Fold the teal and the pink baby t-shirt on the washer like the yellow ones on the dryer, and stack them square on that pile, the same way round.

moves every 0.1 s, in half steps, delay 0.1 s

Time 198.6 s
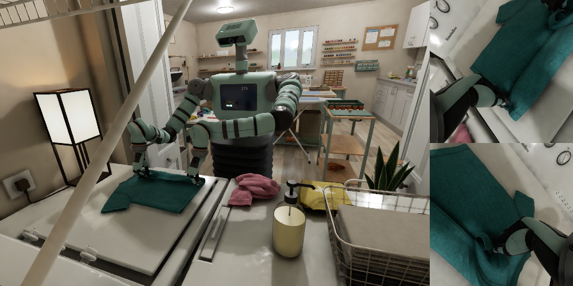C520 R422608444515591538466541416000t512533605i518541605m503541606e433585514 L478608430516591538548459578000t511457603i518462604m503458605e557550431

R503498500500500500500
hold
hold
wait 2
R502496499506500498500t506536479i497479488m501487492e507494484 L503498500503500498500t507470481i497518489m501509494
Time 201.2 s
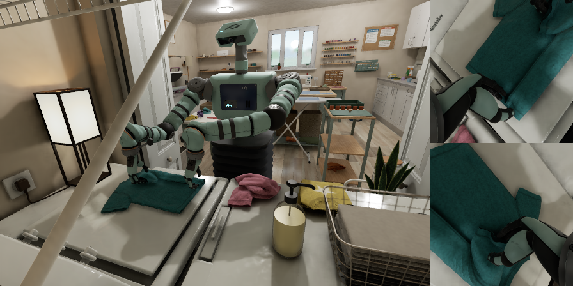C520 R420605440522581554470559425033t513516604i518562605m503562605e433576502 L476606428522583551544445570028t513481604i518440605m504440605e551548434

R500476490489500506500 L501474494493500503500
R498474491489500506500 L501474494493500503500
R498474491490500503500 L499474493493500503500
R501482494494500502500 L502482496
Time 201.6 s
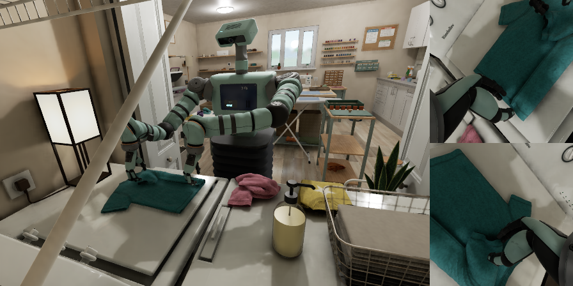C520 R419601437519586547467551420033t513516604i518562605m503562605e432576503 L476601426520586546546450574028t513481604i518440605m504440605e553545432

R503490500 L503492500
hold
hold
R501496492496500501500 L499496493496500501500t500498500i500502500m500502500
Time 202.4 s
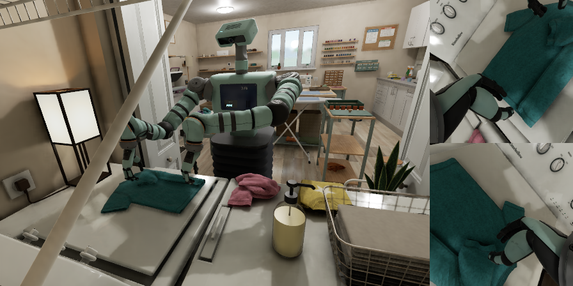C520 R418599433516590541466544417030t513519604i518561605m503561605e432575502 L474599422517590540548457577021t513477604i518444605m504442605e553544432

R494498467482500507500i500501500m500501500 L492500471483502508500t499506502i500496501m500500501
R493500465481500508500m500501500 L491502469482502509500
R494502464479500509500 L489502468480502511500
R493502462479500509500 L489504468480502511500
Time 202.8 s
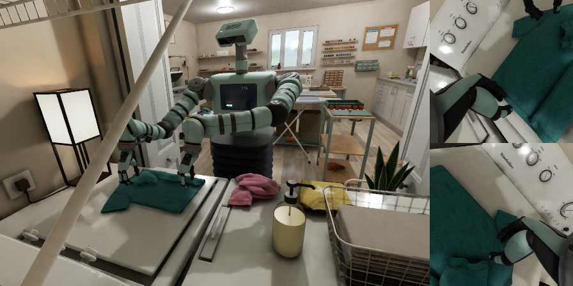C520 R416600425512595529464531412030t513518604i518561605m504561605e432574501 L471600415513595528551469580020t513476604i518444605m504443605e552544432

R493504462479500509500 L491506466479502509500t500501500
R494504464479502509500 L492506468479502509500
R493506465481502508500 L491506469482502509500
R491510466485500507500 L492510471486502508500
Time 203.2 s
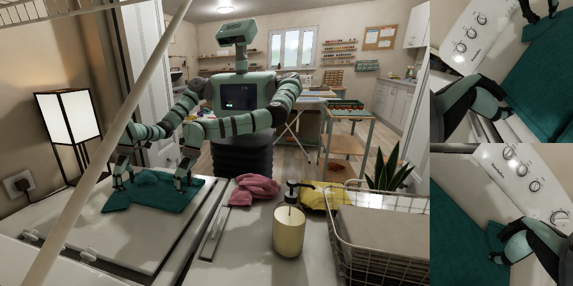C520 R413601415506599514462515409030t512518604i518561605m504561605e433574501 L468602407507599514554485583023t513479605i517443605m504443605e552546433

R492514468490500503500 L493514472489500506500
R493516472491500502500 L493518475491500505500
R494516474493500503500 L494518477493500503500
R495516478493500503500 L495516481494500502500
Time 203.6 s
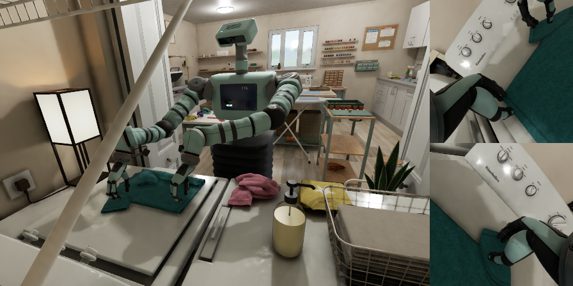C520 R411605408503600506462506408030t512518604i518561605m504561605e433572498 L466605400502600505555495583024t513479605i517443605m504443605e550548434

R496516483493500503500 L498516484494500502500
R496514485 L499514486494500502500
R497510490497500502500 L500510490495500504500
R499504496 L502504496
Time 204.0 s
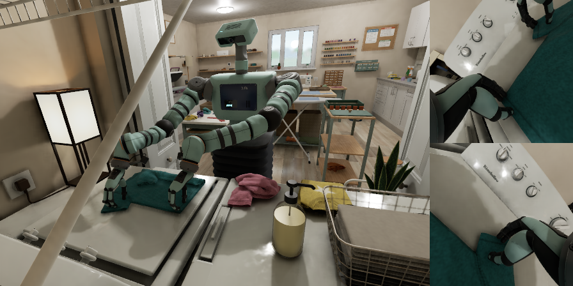C520 R409609403501600501462502407030t512518604i518561605m504561605e435570496 L464610396501600501555499584024t513479605i517443605m504443605e547550437

hold
hold
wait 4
R504494502
hold
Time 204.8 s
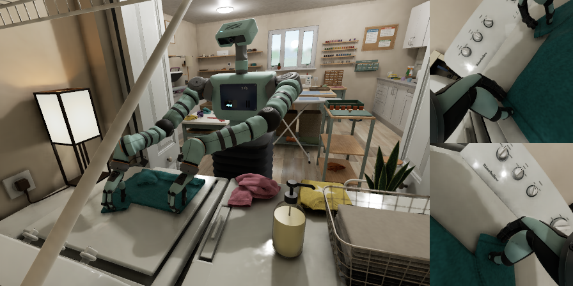C520 R409610402500600501462501408030t512518604i518561605m504561605e435570495 L464611395500600500555500584024t513479605i517443605m504443605e547551437

hold
hold
R502498503 L501498504
R504500505 L499500508
L499502508
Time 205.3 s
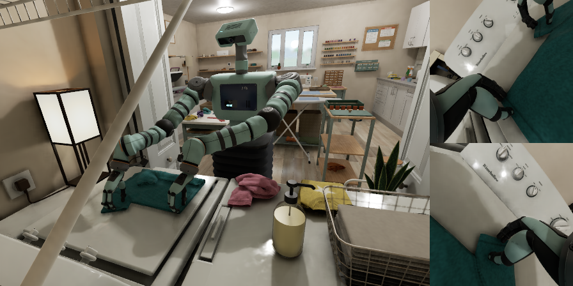C520 R409610402500600501462500408030t512518604i518561605m504561605e435570495 L464611395500600500555500584024t513479605i517443605m504443605e547551437

R504498505 L501504504
R502500503 L504504502
L504504502
R504498502 L504504502
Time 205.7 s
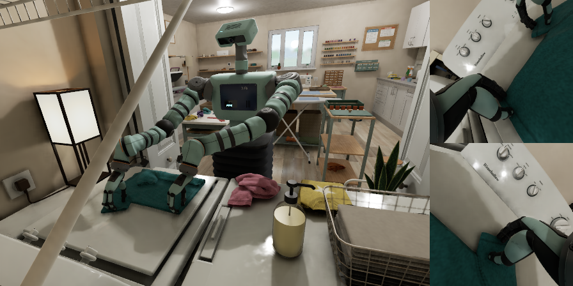C520 R409611402500600501462500408030t512518604i518561605m504561605e435571496 L463612396500600500555500584024t513479605i517443605m504443605e546552438

R504500502 L504504502m499499500
R503500500
R503500500
Li501500500m500499500
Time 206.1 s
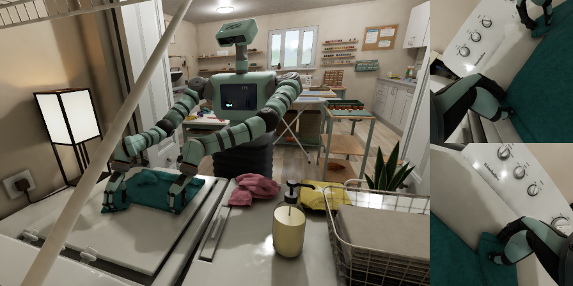C520 R409612403500600501462500408030t512518604i518561605m504561605e435571495 L463612396500600500555500584023t512478604i517442605m503443605e546552438

hold
Lt501501500
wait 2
R501498502t500505500i500496500m500496500 L504504502t500496500i500505500m500504500
R502500503 L507504505
R505500506t500505500i500496500m500496500 L508504507t500496500i500505500m500504500
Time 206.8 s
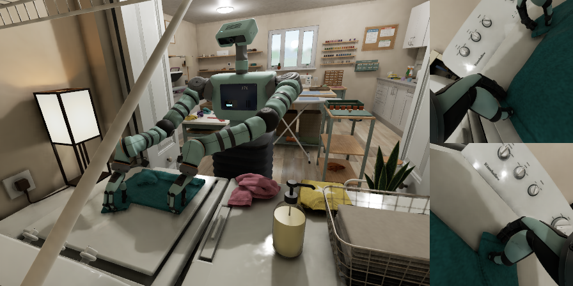C520 R409612403500600500462500408029t513519604i518560605m504560605e435571495 L463612396500600500555500584023t513478604i518443605m503443605e546552438

R505500509t500504500i500496500m500496500 L508504507t500496500i500505500m500504500
R503500507t500504500i500496500m500496500 L508502507t500497500i500505500m500504500
R505502506500500500500t500503500i500496500m500496500 L508504507t500497500i500505500m500504500
R505502506t500504500i500496500m500496500 L506504508t500497501i500506500m500504501
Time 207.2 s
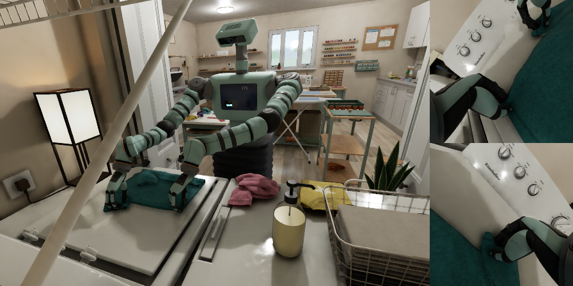C520 R409612404500600500462500407018t513525604i517555605m504555605e435572497 L464612397500600500555500584011t513473604i518450605m503449605e548552437

R503502507t500504500i500496500m500496500 L507502509t500497501i500505500m500504501
R503502507t500504500i500496500m500496500 L509504508t500497500i500506499m500505500
R503502507t500504500i500496500m500496500 L508504507t500495500i500506499m500505500
R503502507t500504500i500496500m500496500 L507504505t500495500i500506499m500505500
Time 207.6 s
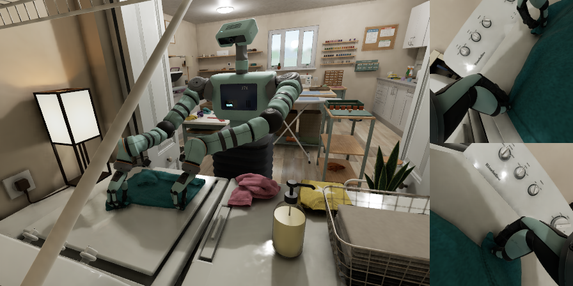C520 R410612405500600500462500407009t513529604i517550605m504550605e435573498 L465612398499600500555501584002t513469605i518455606m503454605e549552436

R505502509t500504500i500496500m500496500 Li499501500m500505500
R505502509t500504500i500496500m500496500 Lt500499499m500506499
R502502509t500504500i500495500m500495500 Lt500492497i499507497m500503498
R502504506t500505500i500495500m500495500 Lt501483494i499513495m501505497
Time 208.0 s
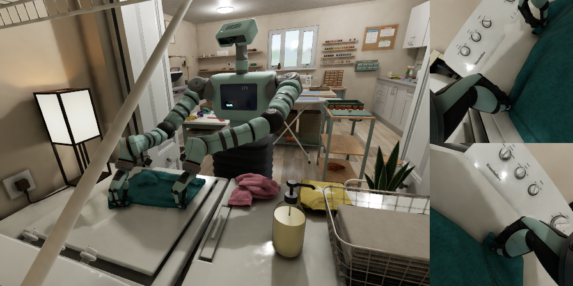C520 R411612406500600500462500407001t513533605i517547605m504546605e435575500 L466612399500600500555500584000t513469606i518455606m503458606e550552436

Rt500506500m500495500 Lt502475490i498517492m501507496
Rt500505499i500499499m500494499 Lt502474489i497518492
Rt500509497i500493498m500497498 L501504502
R500504503t501520493i499486494m500493496
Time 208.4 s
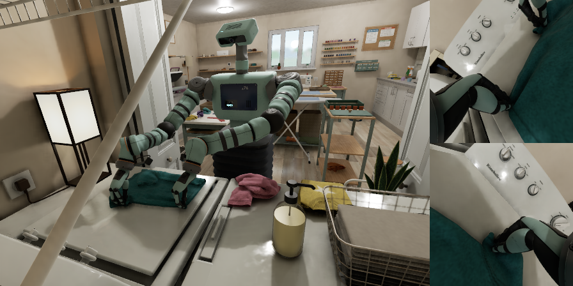C520 R411612407500600500462500407000t513533606i518545606m503542606e435575500 L466612399500600500555500584000t514468605i519456606m504457606e550553436

Rt502528489i498482492m501490495 Lm500508496
R501498504t502529488i497481491 L502502503497500500500
R502492506497500500500 L502498503
R505484509494500502500 L504494505497500502500
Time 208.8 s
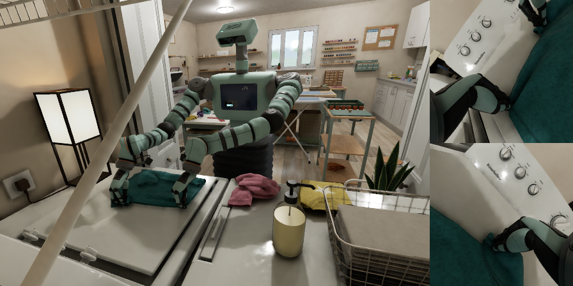C520 R411612407500600500462500407000t513535606i519544606m503540605e435575500 L466612399500600499555501584000t513468605i518457606m502460605e550553436

R506476513494500502500 L505492506495500504500
R508472517494500502500 L506488508494500502500
R511470517493500503500 L507486509493500503500
R511470520493500503500 L506484511493500503500
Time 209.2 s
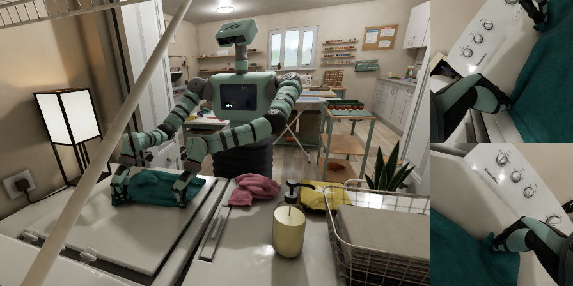C520 R411608409499600496462496408000t513535606i519544606m503540605e433578504 L466611400498600496555504583000t513467605i518457606m502461604e552553435

R510470522493500503500 L506484511493500503500
R511470527493500503500 L507484512493500503500
R514470530493500503500 L508486514493500503500
R517472535493500503500 L510486515490500503500
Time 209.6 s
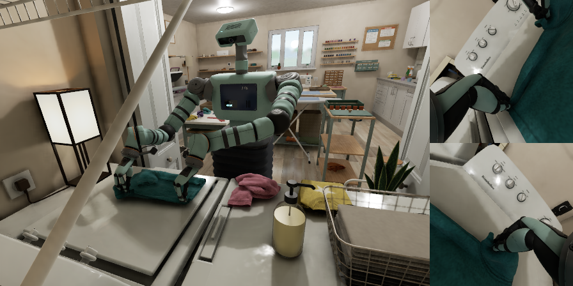C520 R413602414496599490462489408000t513535606i519544606m503540605e432582510 L467608402496599490555511583000t513467605i518457606m502461604e555553433

R517476537491500505500 L508486517490500503500
R517480540490500503500 L509490518491500505500
R518484542491500505500 L509492518491500505500t502475489
R518490542491500505500 L509494518490500503500
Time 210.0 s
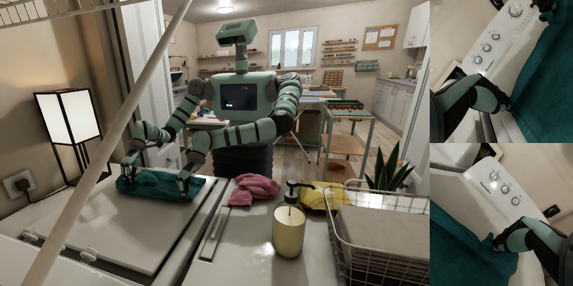C520 R416597421493598483463481409000t513535606i519544606m503540605e432586519 L468606405493598483554518582000t513467605i518457606m502461604e558554432

R520496541490500503500 L511496517490500503500
R520500541491500505500 L511498517491500505500
R518504539493500503500 L509500518491500505500e506506501
R516508536491500502500 L508502517491500505500
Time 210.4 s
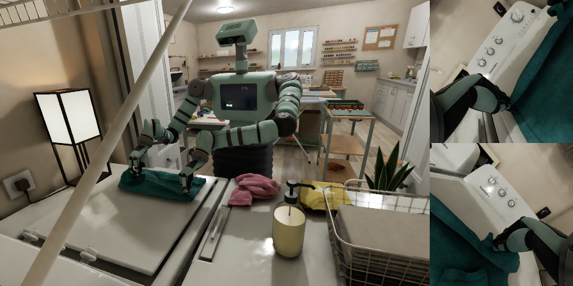C520 R420597430489596476463473411000t513535606i519544606m503540605e434591529 L469605408490596476554526580000t513467605i518457606m502461604e561556432

R515512534491500505500 L508502514491500505500
R514516530491500505500 L507504512491500502500
R513518526493500503500 L507506512493500503500
R510520522494500502500 L506506511493500503500
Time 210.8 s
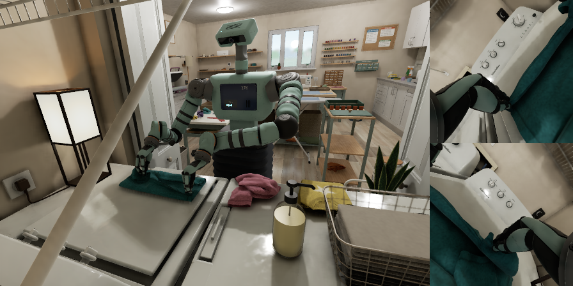C520 R423600437487594469464466413000t513535606i519544606m503540605e436595539 L471606411487594469553533578000t513467605i518456606m502461604e562558433

R511518520494498502500 L506506508493500503500
R508518517493500503500 L506506508493500503500
R508516514493500503500 L505506506494500502500
R507514512 L504504505496500501500
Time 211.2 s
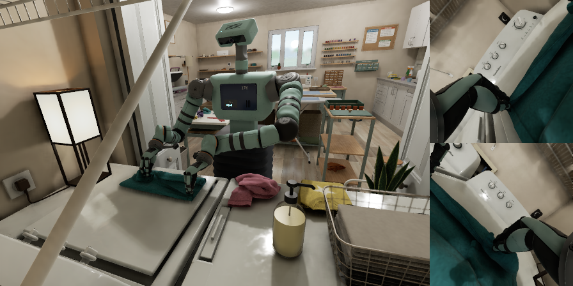C520 R424604441485592464465461415000t513535606i519544606m503540605e439597547 L471608413485592464552539576000t513467605i518456606m502461604e563561434

R505514509497500502500 L504504505496500501500
R504508505 L504502505497500502500
R502502503498500501500
hold
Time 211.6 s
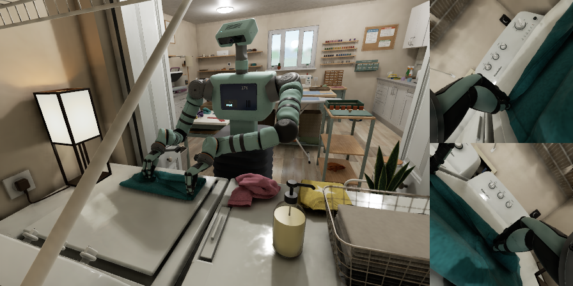C520 R425607443484591461466458416000t513535606i519544606m503540605e441598550 L472610413484591461552542575000t514467605i518456606m502461604e563562434

hold
R503496500
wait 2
R502498499
hold
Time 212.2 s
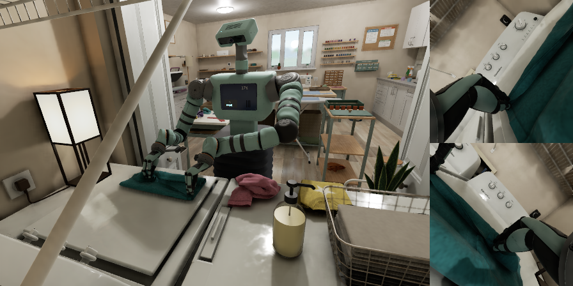C520 R425608443484591461466458416000t513535606i519544606m503540605e442598550 L472610413484591461551542575000t514467605i518456606m502461604e563562434

hold
R502494503494500502500 L502496503494500502500
R504494505488500504500t502521492i497486494m501496497 L502494503488500504500t501480492i498514494m502502498
R504494505485500507500t500503498i499502500m501508500 L504494505485500507500t500496497i499500499m501492500
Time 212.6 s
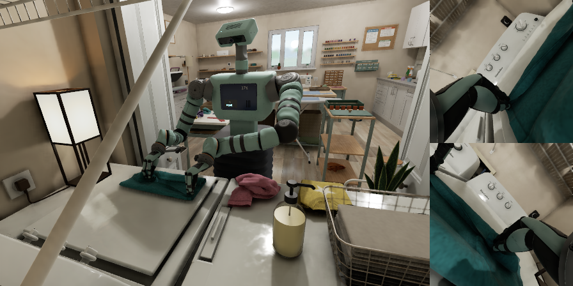C520 R425607443483589459466455417000t513535606i519544606m503540605e442599551 L472609413483589458551544574000t514467605i518456606m502461604e563563435

R504494505485500507500t499486499i498515500m500517500 L505494506485500507500t499511499i499490499m500482501e500506503
R504494505487500506500t499482499i497518500m501521501 L505494506487500506500t499515500i499484500m500485500
R504494505487500506500t500480499i499518499m500516500 L504494505487500506500t499516500i500484499m500486500
R504494505487500506500t500489499i498509499m500508499 L504496505487500506500t500508500i500491499m501494500
